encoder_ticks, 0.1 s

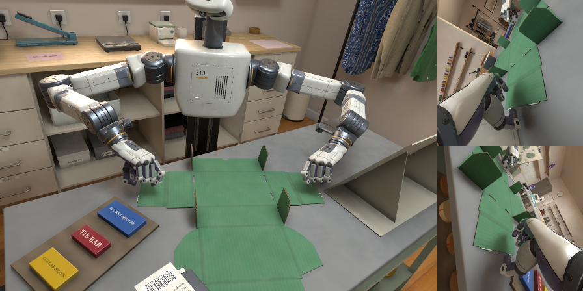R joints 66 66 -63 110 93 -46 -38, 563 -218 19, 39 8 -92, 32 92 21, 28, tips 16 17 106, 16 77 107, 6 44 75, -10 40 67, -22 39 60. L joints 71 75 -70 107 107 -44 -52, 557 289 19, 39 -6 -92, -34 92 -21, 28, tips 16 -17 106, 16 -76 108, 6 -44 74, -10 -40 66, -22 -39 59. Torso joints 553. Base. Camera 1174 -130 562, -83 15 -54, 11 99 10
2802,2801,1327,3301,3108,1528,1615,28,16,17,106,16,77,107,6,44,75,-10,40,67,-22,39,60,2857,2902,1252,3261,3269,1547,1452,28,16,-17,106,16,-76,108,6,-44,74,-10,-40,66,-22,-39,59,553,0,0,2048

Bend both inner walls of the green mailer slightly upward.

2800,2802,1314,3301,3104,1543,1612,28,16,17,106,16,77,107,6,44,75,-10,40,67,-21,39,60,2847,2902,1248,3262,3266,1559,1448,28,16,-17,106,16,-77,108,6,-44,74,-10,-40,66,-21,-39,59,553,0,0,2048
